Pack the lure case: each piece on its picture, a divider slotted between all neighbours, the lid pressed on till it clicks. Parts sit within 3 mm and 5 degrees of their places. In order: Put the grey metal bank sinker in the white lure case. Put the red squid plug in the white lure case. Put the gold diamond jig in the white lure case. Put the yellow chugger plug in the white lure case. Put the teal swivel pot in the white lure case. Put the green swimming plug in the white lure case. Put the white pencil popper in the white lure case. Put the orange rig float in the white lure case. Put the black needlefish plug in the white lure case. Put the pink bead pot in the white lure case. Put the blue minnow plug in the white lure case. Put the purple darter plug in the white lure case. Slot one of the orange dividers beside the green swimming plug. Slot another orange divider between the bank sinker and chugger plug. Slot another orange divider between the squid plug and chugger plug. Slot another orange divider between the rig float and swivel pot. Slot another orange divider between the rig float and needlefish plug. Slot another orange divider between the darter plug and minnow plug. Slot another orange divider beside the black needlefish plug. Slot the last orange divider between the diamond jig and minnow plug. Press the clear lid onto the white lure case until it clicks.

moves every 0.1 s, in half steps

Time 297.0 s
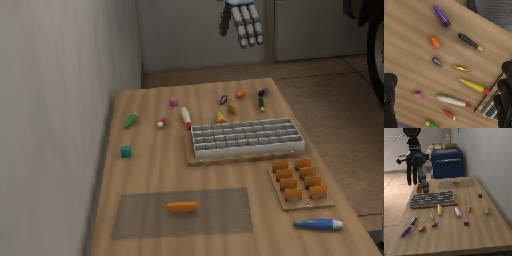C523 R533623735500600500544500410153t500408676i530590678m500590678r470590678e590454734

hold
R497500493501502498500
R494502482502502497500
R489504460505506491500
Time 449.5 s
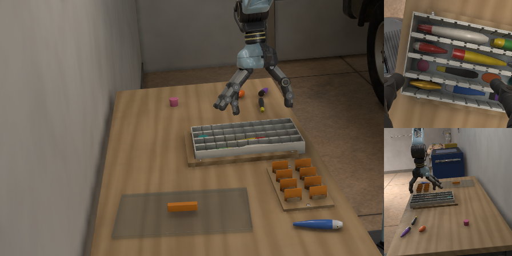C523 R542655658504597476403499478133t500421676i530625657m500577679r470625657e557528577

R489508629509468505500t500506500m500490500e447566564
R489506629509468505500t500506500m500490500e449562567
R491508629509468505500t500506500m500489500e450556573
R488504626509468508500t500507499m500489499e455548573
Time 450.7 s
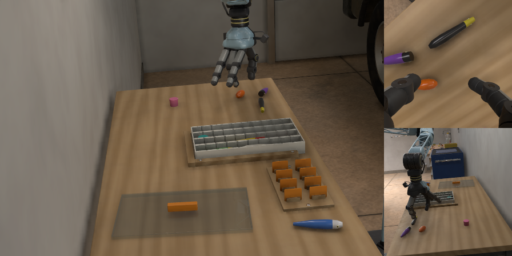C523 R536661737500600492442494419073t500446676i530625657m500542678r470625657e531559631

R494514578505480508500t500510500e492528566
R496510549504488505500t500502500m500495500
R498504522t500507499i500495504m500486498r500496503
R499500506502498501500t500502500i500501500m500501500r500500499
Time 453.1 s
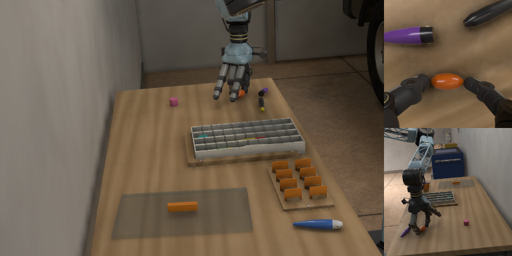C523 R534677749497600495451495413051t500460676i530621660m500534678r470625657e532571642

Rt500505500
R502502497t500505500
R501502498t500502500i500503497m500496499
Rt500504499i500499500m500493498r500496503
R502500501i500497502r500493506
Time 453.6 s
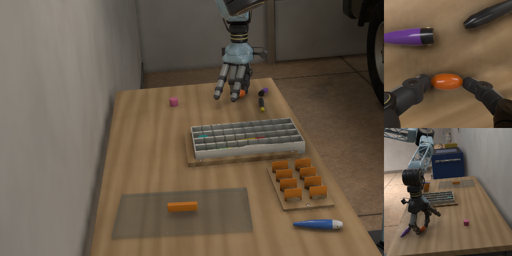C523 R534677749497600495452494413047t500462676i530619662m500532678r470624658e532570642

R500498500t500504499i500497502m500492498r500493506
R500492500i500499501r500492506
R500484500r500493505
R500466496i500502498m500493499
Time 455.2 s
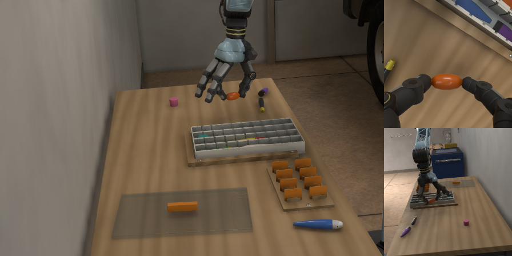C523 R524659693489599494412487454046t500462676i530605671m500531678r470605671e545540593

R478500379497534505500
R477502378497534505500e563446417
R477508380498536503500e565456425
R480512387498532503500e562464433
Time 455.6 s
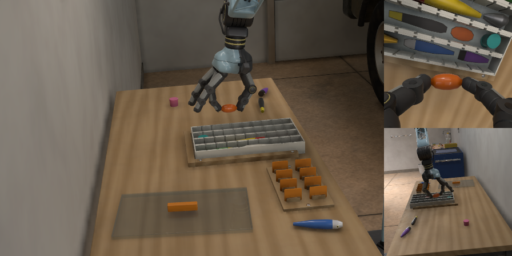C523 R519660668484599496404484477046t500462676i530605671m500531678r470605671e557530576

R482514400500530504500
R486510428501522503500
R493510454499514502500
R495504478
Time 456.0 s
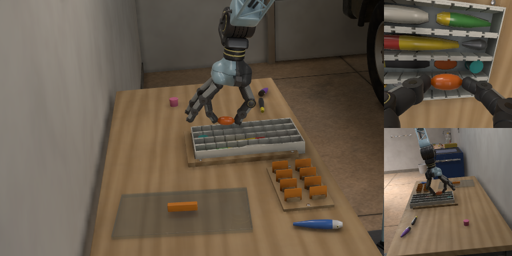C523 R516662652482598499402482494046t500462676i530605671m500531678r470605671e566524569

hold
hold
hold
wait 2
R500498504
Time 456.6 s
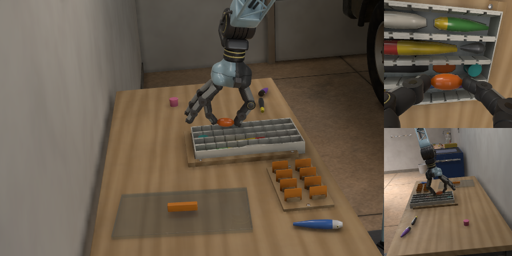C523 R516663651482598499402482494046t500462676i530605671m500531678r470605671e566524568

hold
hold
hold
R500518500e500518496
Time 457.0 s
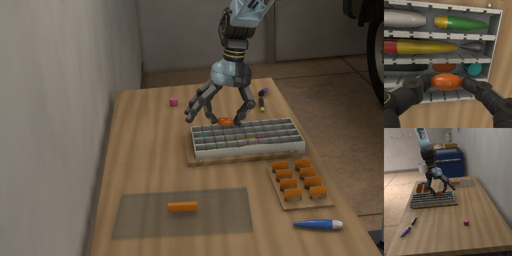C523 R516663651482598498402482494046t500462676i530605671m500531678r470605671e566524569

R498536499502500501500e498534499
R498544499e497538501
R500542500e496538500
R500534500e498534499
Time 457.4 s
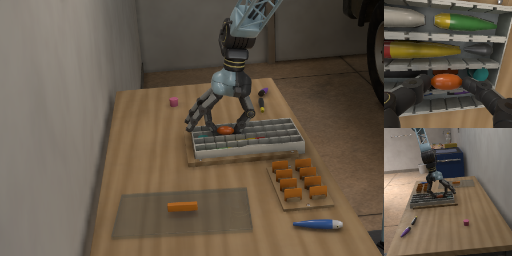C523 R515670651481598499402481494046t500462676i530605671m500531678r470605671e565531569

R500526500
R500518500
R500512500
hold
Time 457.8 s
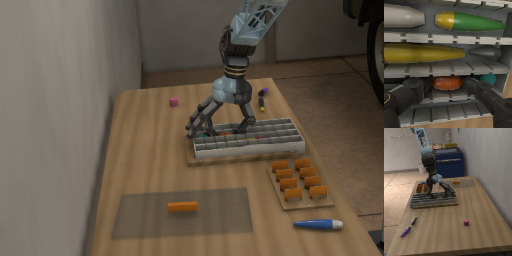C523 R515675651481598499402481494046t500462676i530605671m500532678r470605671e565534569

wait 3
R500500500m500494499
R500498500t500501500m500498500
Rt500499500m500501500
R500496500499500502500
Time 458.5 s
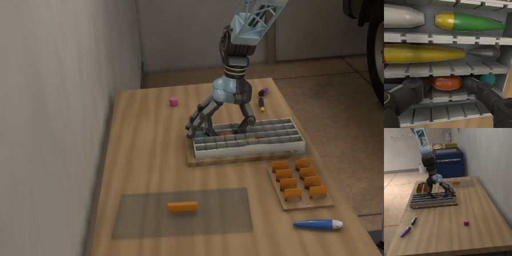C523 R515674651481598499402481494048t500462676i530605671m500533679r470605671e565534569

R504492500498500511500t500499500
R506488501498500518500t500499500m500501500
R504492500501500514500t500497500m500502500
R497500501t500497500m500503500
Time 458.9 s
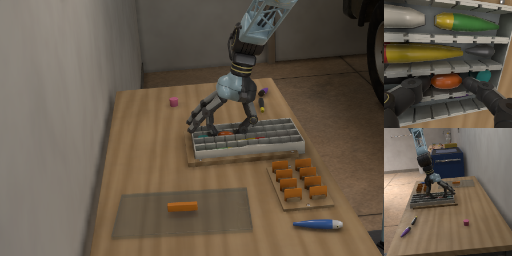C523 R516673651473596499404473494051t500460676i530605671m500534679r470605671e568536566

R490504501i500503498m500503500r500504498
R490502501t500499500i500511493m500503500r500511493
Rt500501500i500514490r500513492
R498500499i500513490r500512491
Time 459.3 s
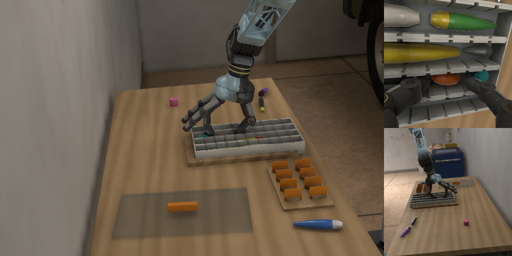C523 R514673651473596499404473494055t500459676i530616663m500537679r470617664e567536567

Ri500509493r500509493
Rt500501500m500500499r500506495
Ri500503498
R500498500i500502499
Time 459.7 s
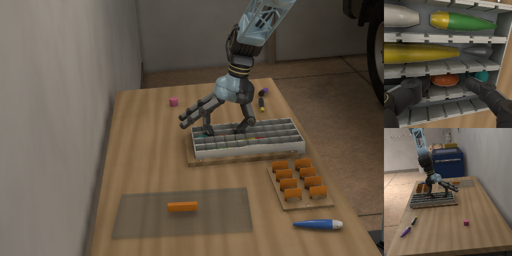C523 R514673651473596499404473494054t500460676i530624657m500537678r470624658e567536567

R502488501r500501499e504498498
R502476501
R506456506500502500500
R509442512498508499500t500498500m500502500e499448502
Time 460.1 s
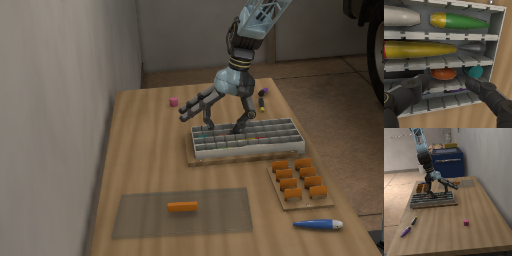C523 R515667652472596499404472495055t500460676i530625657m500537678r470625657e568532566

R521444534499526497500t500495500m500506500
R533458560500544493500t500491500m500509500
R545476587499560490500t500489500m500511500e450446554
R551490604497572489500t500488500m500512500e436458573
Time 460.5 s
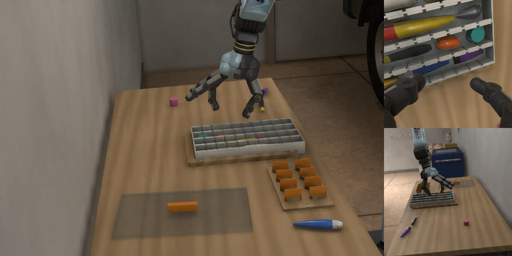C523 R523659666478597506407477528073t500451676i530625657m500547678r470625657e563520572

R556498612497580489500t500488500m500512500e426458590
R556500612495580490500t500488500m500512500e419458610
R554500611494578491500t500487500m500512500e422462616
R553500608494574491500t500487500m500511500e429476623
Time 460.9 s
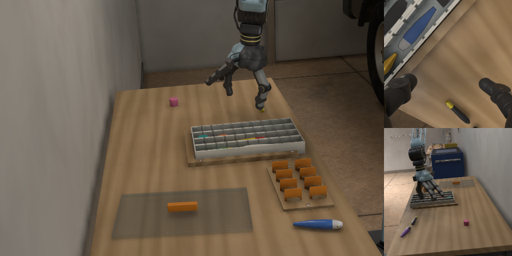C523 R534659689489599511436485575101t500437676i530625657m500562678r470625657e547513593

R551500604493572493500t500489500m500510500e438490612
R550504601491570495500e442498617
R550508599491568495500e446496629
R550512599490566496500m500501500e451498637
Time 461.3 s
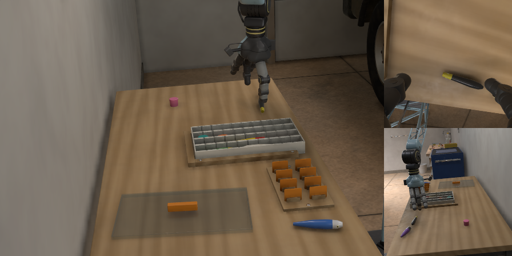C523 R545660709498600508480492598117t500429676i530625657m500569678r470625657e534511618

R542512585492556498500e464504619
R530510558496540500500
R514504530498522499500
R507502511
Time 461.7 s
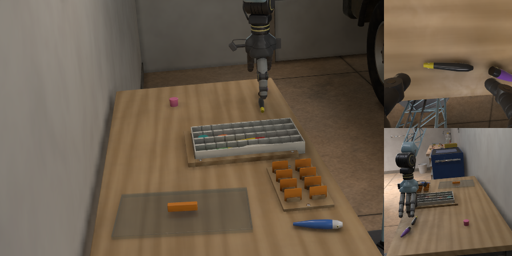C523 R550662720500600504505496600118t500429676i530625657m500569678r470625657e529511637

hold
hold
hold
R499510502
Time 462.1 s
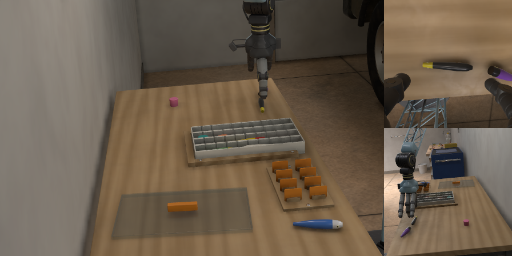C523 R550662720500600505505495600118t500429676i530625657m500569678r470625657e529512638

R498524503500502500500
R497544505e492544509
R497554505
R499548502
